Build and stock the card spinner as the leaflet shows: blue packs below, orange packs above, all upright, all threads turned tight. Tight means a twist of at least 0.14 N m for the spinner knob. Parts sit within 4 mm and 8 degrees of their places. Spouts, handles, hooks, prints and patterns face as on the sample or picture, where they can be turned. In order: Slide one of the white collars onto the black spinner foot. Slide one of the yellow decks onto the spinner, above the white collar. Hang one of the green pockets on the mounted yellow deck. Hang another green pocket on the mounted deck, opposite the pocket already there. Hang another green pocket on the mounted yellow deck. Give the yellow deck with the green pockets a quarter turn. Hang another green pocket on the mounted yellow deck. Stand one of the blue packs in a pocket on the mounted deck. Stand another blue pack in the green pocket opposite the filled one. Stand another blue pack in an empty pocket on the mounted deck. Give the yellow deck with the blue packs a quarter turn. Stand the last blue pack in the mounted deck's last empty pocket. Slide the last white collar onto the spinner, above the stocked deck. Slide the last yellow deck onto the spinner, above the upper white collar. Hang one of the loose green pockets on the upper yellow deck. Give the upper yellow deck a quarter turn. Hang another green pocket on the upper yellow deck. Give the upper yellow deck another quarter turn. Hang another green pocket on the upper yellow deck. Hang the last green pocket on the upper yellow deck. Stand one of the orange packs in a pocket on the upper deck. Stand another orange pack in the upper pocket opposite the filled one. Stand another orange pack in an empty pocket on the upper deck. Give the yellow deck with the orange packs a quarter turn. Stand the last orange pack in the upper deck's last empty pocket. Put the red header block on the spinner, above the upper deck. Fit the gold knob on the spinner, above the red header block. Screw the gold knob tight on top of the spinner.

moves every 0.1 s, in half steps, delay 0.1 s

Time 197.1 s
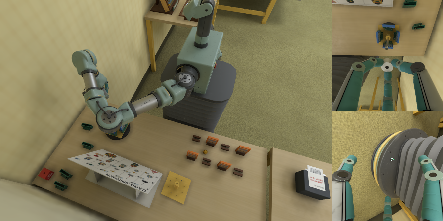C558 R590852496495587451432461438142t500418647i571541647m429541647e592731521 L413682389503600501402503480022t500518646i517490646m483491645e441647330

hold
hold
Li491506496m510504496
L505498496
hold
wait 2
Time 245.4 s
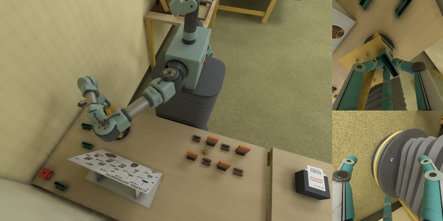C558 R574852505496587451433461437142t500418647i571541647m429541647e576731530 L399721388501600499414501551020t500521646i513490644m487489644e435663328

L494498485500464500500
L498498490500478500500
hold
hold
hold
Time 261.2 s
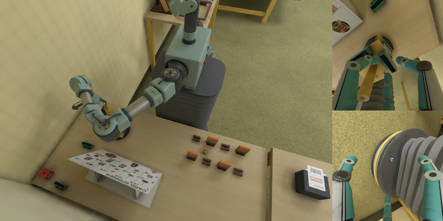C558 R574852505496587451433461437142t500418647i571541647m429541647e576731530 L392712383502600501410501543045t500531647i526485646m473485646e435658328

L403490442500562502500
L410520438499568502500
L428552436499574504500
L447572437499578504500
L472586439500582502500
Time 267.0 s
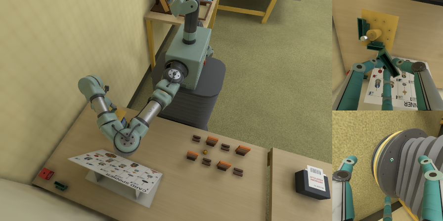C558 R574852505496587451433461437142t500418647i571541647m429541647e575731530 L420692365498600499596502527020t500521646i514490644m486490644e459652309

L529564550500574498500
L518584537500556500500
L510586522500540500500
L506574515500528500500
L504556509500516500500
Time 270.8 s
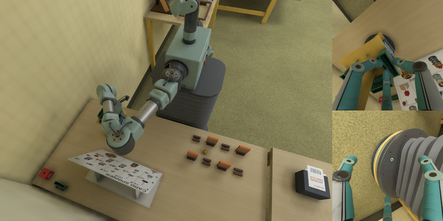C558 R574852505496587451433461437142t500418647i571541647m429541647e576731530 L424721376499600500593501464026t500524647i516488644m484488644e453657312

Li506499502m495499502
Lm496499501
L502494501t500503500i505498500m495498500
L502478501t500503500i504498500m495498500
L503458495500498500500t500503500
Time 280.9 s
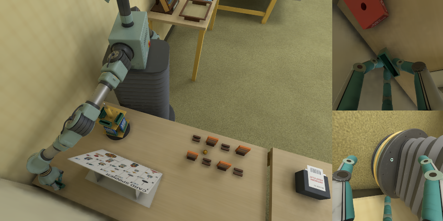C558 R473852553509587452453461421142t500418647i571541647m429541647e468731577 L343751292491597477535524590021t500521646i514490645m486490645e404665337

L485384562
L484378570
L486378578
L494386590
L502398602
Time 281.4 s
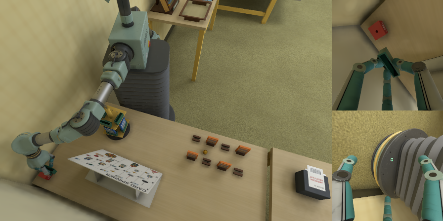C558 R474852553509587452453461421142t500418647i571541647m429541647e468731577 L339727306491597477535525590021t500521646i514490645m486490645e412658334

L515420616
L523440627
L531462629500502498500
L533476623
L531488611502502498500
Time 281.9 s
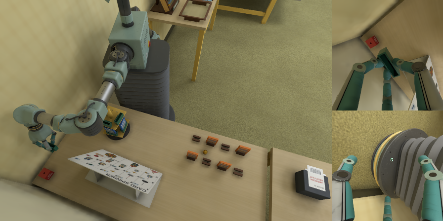C558 R473852553509587452453461421142t500418647i571541647m429541647e468731577 L343712332491597477536525590021t500521646i514490645m486490645e417656333

L530492597
L528494591
L526494583
L519494556
L509496526
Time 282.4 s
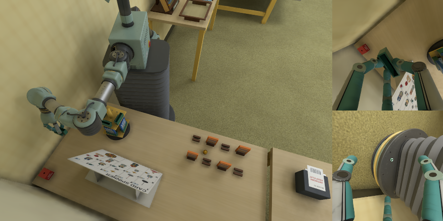C558 R473852553509587452453461421142t500418647i571541647m429541647e468731577 L349711355491597477537524590021t500521646i514490645m486490645e415655333

Li497505498m503504498
hold
hold
hold
B499500501
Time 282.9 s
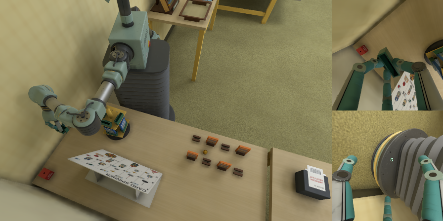C558 R473852553509587452453461421142t500418647i571541647m429541647e468731577 L350711355492597478536524590020t500521646i514490645m486490645e415655333

B494501506
B483503517
B470505531
B458506544
B448507554
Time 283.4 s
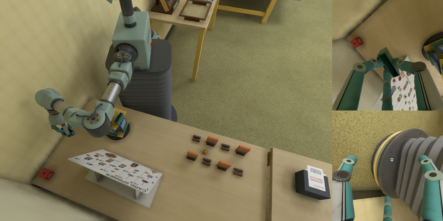C558 R476852553512587452457461418142t500418647i571541647m429541647e470731576 L364711348494597477531524592020t500521646i514490645m486490645e428655330

L508496501 B441507561
B436508566
B433508569
B433508570
B435507568
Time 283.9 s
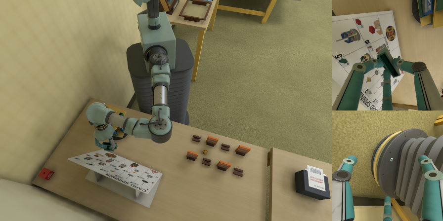C558 R491852552522587456477461411142t500418647i571541647m429541647e478731574 L429711328498597476509524597020t500521646i514490645m486490645e491655325

B440507562
B448506554
B458506544
B469505533
B481503520
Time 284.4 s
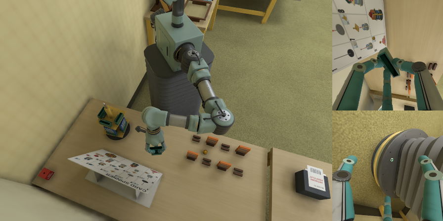C558 R503852556531587462496461408142t500418647i571541647m429541647e486731574 L489711324503597476489524596020t500521646i514490645m486490645e556655335

hold
hold
hold
hold
hold
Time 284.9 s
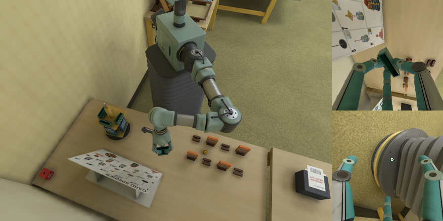C558 R502852556532587462497461408142t500418647i571541647m429541647e486731574 L491711323504597476488524596020t500521646i514490645m486490645e560655336

hold
hold
hold
hold
hold
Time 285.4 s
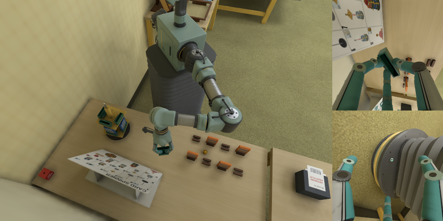C558 R503852556532587462497461408142t500418647i571541647m429541647e486731574 L492711323504597476488524596020t500521646i514490645m486490645e560655336

hold
L495484536503506499500
L483472571505512499500
L463462601507518500500
L448462611508520498500
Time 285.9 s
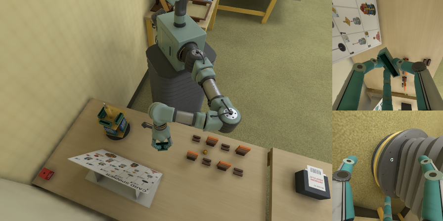C558 R503852556532587462497461408142t500418647i571541647m429541647e486731574 L489707333503598479494521597020t500521646i514490645m486490645e556654335

L438464617508520498500
L433464616508520498500
L430466619510520499500
L427468619510522499500
L421474618510522499500
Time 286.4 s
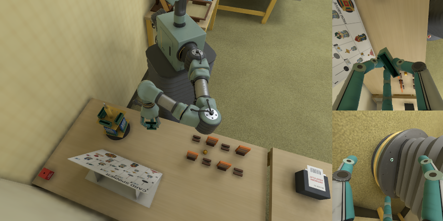C558 R503852556532587462497461408142t500418647i571541647m429541647e486731574 L475701357501599484508516598020t500521646i514490645m486490645e537651332

L414480614510522499500
L403492605509520501500
L393504594509518501500
L385518580506516501500
L380530566506514501500
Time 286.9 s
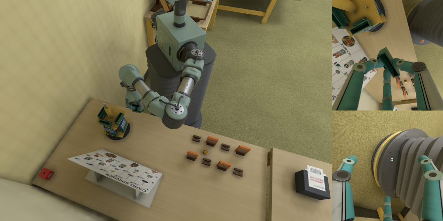C558 R503852556532587462497461408142t500418647i571541647m429541647e486731574 L450699383500600491525508596020t500521646i514490645m486490645e499649339

L382538551503512502500
L388542540503510502500
L402540532503510502500
L415534526503508502500
L429528521503506502500
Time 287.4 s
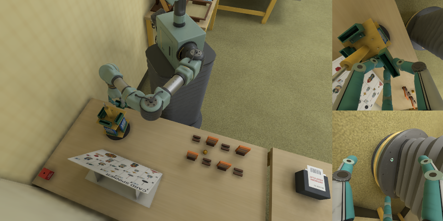C558 R503852556532587462497461408142t500418647i571541647m429541647e487731574 L425709393500600494533505594020t500521646i514490645m486490645e478654351

L444524516501506503500
L469522509501504503500
L488522505
L500514500
L503506499
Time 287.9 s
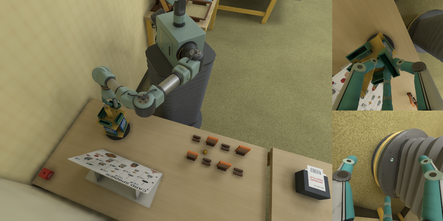C558 R503852556532587462497461408142t500418647i571541647m429541647e487731574 L417714396499600495536505593020t500521646i514490645m486490645e473657355

hold
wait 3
L504498498
L505498496
hold
L504498498
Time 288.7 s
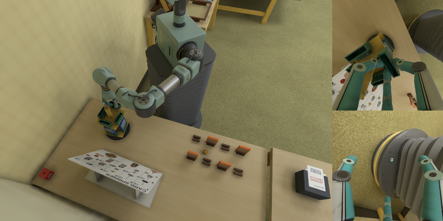C558 R503852556532587462497461408142t500418647i571541647m429541647e487731574 L417715395498600495536505593020t500521646i514490645m486490645e473658355

hold
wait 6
L501498498
L500502496500498500500
L497504493
L497506493501498503500
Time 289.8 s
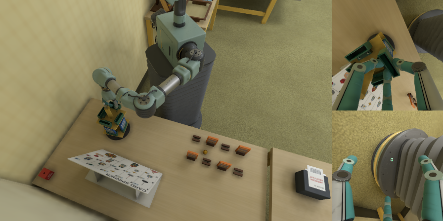C558 R503852556532587462497461408142t500418647i571541647m429541647e487731574 L417715395498600495535505593020t500521646i514490645m486490645e473658355

L497506493501498503500
L500508496
L502508497
L503510499
L503510499
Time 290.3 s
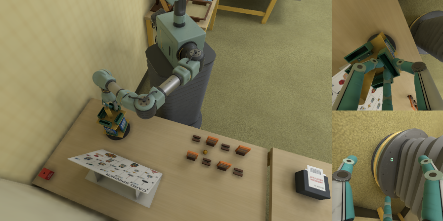C558 R503852556532587462497461408142t500418647i571541647m429541647e487731574 L416718394497600495534505594020t500521646i514490645m486490645e474659355

L503510499
L503510499
L503510499
L503508499
hold
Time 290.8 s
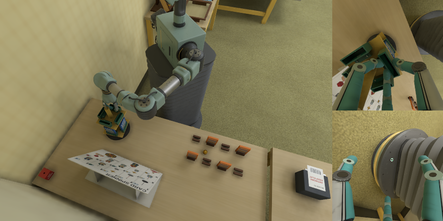C558 R503852556532587462497461408142t500418647i571541647m429541647e487731574 L416721394497600495534505594020t500521646i513490645m486490644e474661355

hold
L502498501
hold
hold
hold
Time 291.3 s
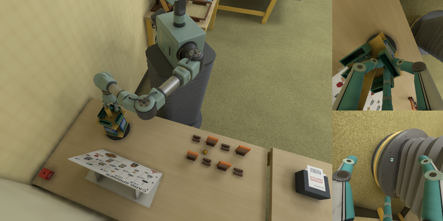C558 R503852556532587462497461408142t500418647i571541647m429541647e487731574 L416721394497600495534505594020t500521646i513490645m486490644e474662355

Li497504498
Lt500496498i500502499m500502499
Lt500502499i506499501m494499501
Lt500506500i510497502m490497502
Lt500506500i510496502m490496502
Li508497501m492497502
Li503498501m497499501
Li501500500
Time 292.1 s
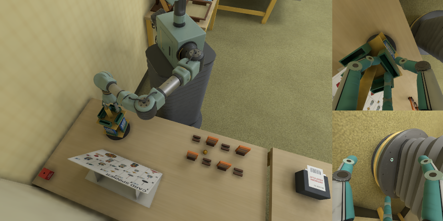C558 R503852556532587462497461408142t500418647i571541647m429541647e487731574 L416721394497600495534505594039t500528646i524486647m476486647e474662355

hold
Lm501500500
L503496499
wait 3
L503478499t500498501i498501500m501501500
L505456499t500498500i496502499m504503499
L525440496i499501500m501501500e512470488
L550438495e529472475
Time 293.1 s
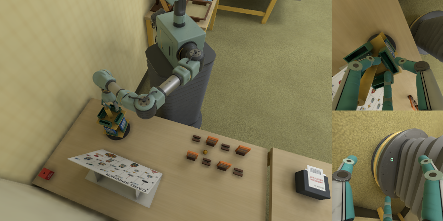C558 R503852556532587462497461408142t500418647i571541647m429541647e487731574 L416716394497600495534505594035t500526647i522487646m478488647e474659354

L589446488
L618454477501500498500
L635466457
L636474439
L632484423504498498500
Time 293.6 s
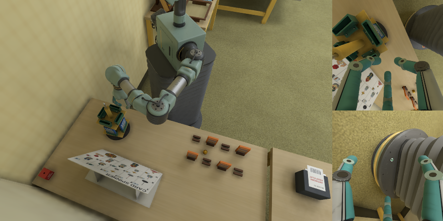C558 R503852556532587462497461408142t500418647i571541647m429541647e487731574 L438706389497600495534505594035t500526646i523487647m478487647e488654344

L627490415
L625494411
L623498410501500498500
L624504413
L624508413502500497500
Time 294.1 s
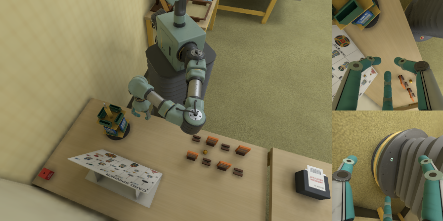C558 R503852556532587462497461408142t500418647i571541647m429541647e487731574 L470705367498600498534503594035t500526646i523487647m478487647e531653332

L626514417
L627520419502498497500
L627530424
L624538427
L621550430
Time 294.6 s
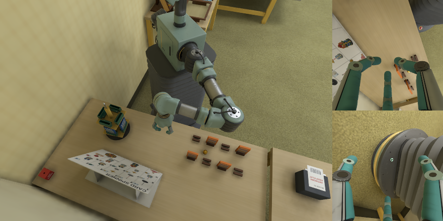C558 R503852556532587462497461408142t500418647i571541647m429541647e486731574 L496709350499600499533501594035t500526646i523487647m478487647e562655336

L619558433
L613566439501500498500
L604568446
L590566454
L579560461e549502536
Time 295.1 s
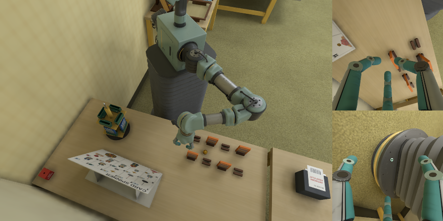C558 R503852556532587462497461408142t500418647i571541647m429541647e486731574 L524726334500600500533500594035t500526646i523487647m478487647e591655352

L562550470e535504528
L549542476e524506519
L529536487e512504507
L513530494e502504501
L502518501e497504501
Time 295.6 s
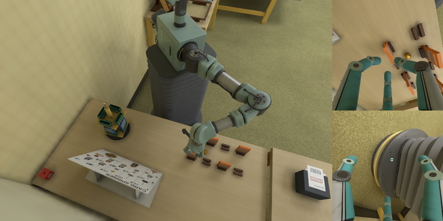C558 R503852556531587462497461408142t500418647i571541647m429541647e486731574 L534736329500600500533500594035t500526646i523487647m478487647e595656356

hold
hold
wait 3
L498496503
L496496502
hold
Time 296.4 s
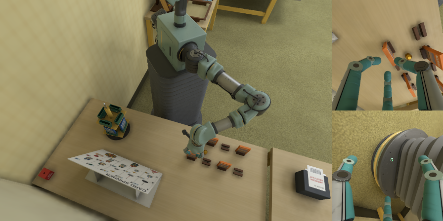C558 R503852556532587462497461408142t500418647i571541647m429541647e486731575 L534737329500600500533500594035t500526646i523487647m478487647e595657355

hold
hold
L501516503500496500500
L501534503500494500500
L501550503
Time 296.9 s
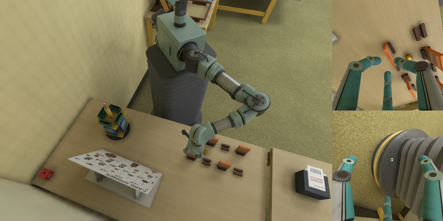C558 R503852556532587462497461408142t500418647i571541647m429541647e486731575 L534740329500600500531500595035t500526646i523487647m478487647e594657355

L501552503
L501546503
L501534503e493512496
Le498512499
L499504502
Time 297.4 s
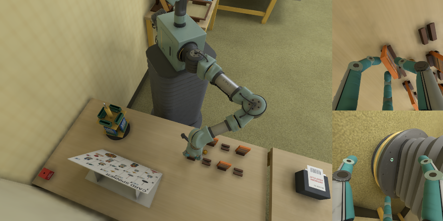C558 R503852556532587462497461408142t500418647i571541647m429541647e486731574 L534750329500600500530500595035t500526646i523487647m478487647e592659353

hold
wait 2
Lt500493500i493504500m508504500
Lt500489500i490506500m511506500
Lt500489501i489506500m511506500
Lt500495500i495502499m506503499
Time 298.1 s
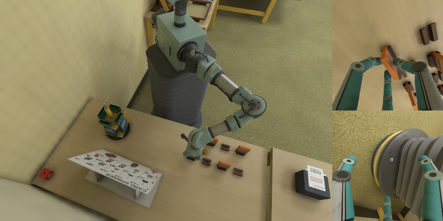C558 R503852556532587462497461408142t500418647i571541647m429541647e486731574 L534750329500600500530500595019t500518646i516491647m485491647e592659353

Lt500499499m502501499
Lt500496497i496503497m505504497
Lt500493496i493506496m507506495
Lt500493497i493505496m508506495
Lm506505496
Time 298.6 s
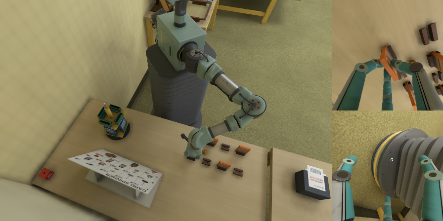C558 R503852556532587462497461408142t500418647i571541647m429541647e486731574 L534750329500600500530500595011t500516646i510493645m491493645e592659353

Li496504498m504505498
Li498504498m502505498
hold
hold
L500476500
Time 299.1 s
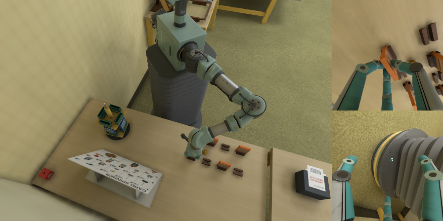C558 R503852556532587462497461408142t500418647i571541647m429541647e486731574 L534750329500600500530500595009t500516646i509493644m492493645e592659353

L495458504
L471452522
L441460544i499505499m501506498
L406466565499502497500
L387468577499502495500
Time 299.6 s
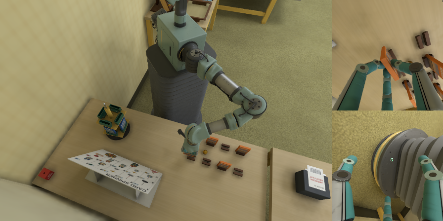C558 R503852556531587462497461408142t500418647i571541647m429541647e486731574 L525742336501600500531500595009t500517647i509494644m492494645e588658350

L375470582499504495500
L374470583500502496500
L373468585500502496500
L374464583500500496500t500492496i500504499m500505499e337498445
L375456582499500495500
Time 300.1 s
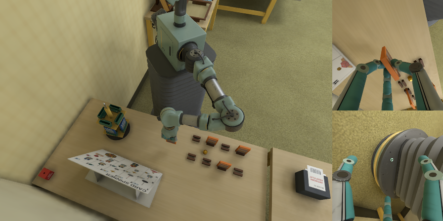C558 R503852556532587462497461408142t500418647i571541647m429541647e486731574 L496735354505600499532499595009t500517647i509494644m492494645e558659335

L378444576499500495500
L382432574500500496500t500493497i497503498m504504497
L385422569500500496500
L391412563500500496500
L395404559500502496500
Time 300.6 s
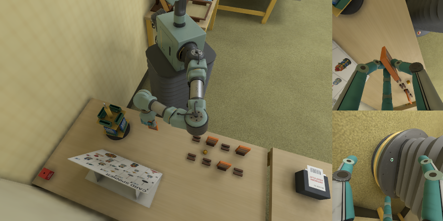C558 R503852556532587462497461408142t500418647i571541647m429541647e486731574 L468720370510600498532499595008t500516646i508493644m493494644e521652333

L398398554500500496500
L398396551500500496500
L393402551500500496500
L388412552
L382434553499500497500
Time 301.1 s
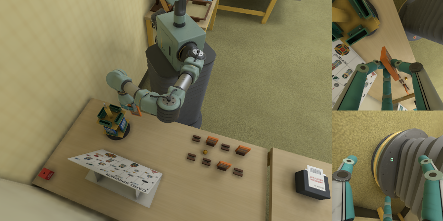C558 R503852556532587462497461408142t500418647i571541647m429541647e487731574 L446700381513599499532497595008t500516646i508493644m493494644e499641340

L380454550499500497500
L387480545
L399496538498502499500
L420512529
L441518521500500500500
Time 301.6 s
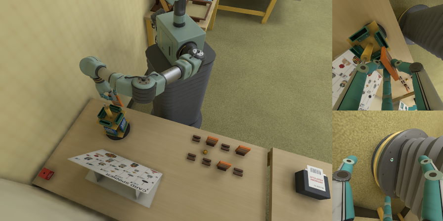C558 R503852556532587462497461408142t500418647i571541647m429541647e487731574 L418693393516599498533497594008t500516646i508493644m493494644e471634361

L468524511
L489526503
L501520498
Li498504498m502505498
hold
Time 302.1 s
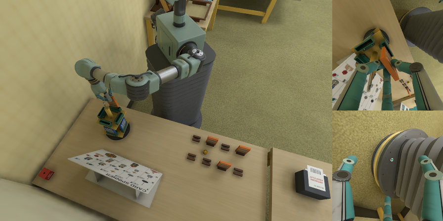C558 R503852556532587462497461408142t500418647i571541647m429541647e487731574 L414698394516599498532497595008t500516646i508494644m493494644e467637363

hold
Li497503498m503504498
hold
L507498497
hold
hold
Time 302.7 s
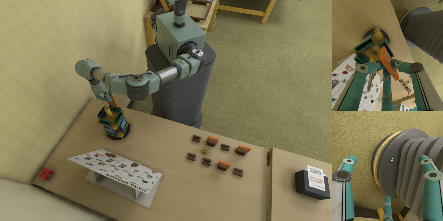C558 R503852556532587462497461408142t500418647i571541647m429541647e487731574 L414698394516599498532497595008t500516646i508493644m493494644e468637363

hold
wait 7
L499500502501502498500
L495502504502502497500
L494506506503502495500
L495506504503502495500
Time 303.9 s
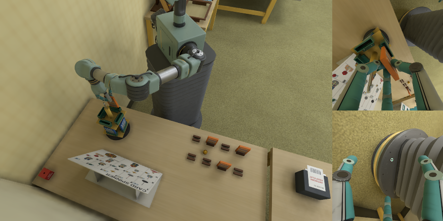C558 R503852556532587462497461408142t500418647i571541647m429541647e487731574 L413699394517599499533496594008t500516646i508493644m493494644e466638364

L499508502
L500508500
L503510499
L503508499
L503506499
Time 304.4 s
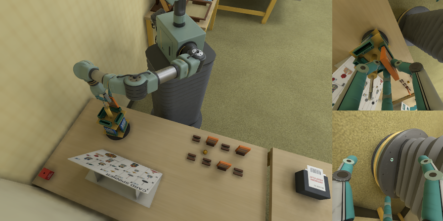C558 R503852556532587462497461408142t500418647i571541647m429541647e487731574 L413701395519598500534494594008t500516646i508493644m493494644e465639365

L501504498499498502500
L501506498501496503500
L503506499501496503500
L507508497502498504500
L508508498503500507500
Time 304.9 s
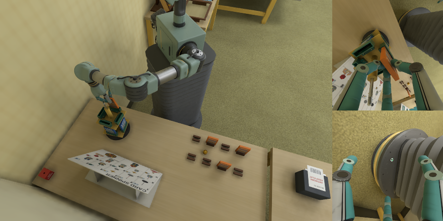C558 R503852556532587462497461408142t500418647i571541647m429541647e487731574 L412703395518598500532494594008t500516646i508493644m493494644e465640365

L511510497502500508500
L510508499502502508500
L511508497502500508500
L508510498504502509500
L509510496504502509500
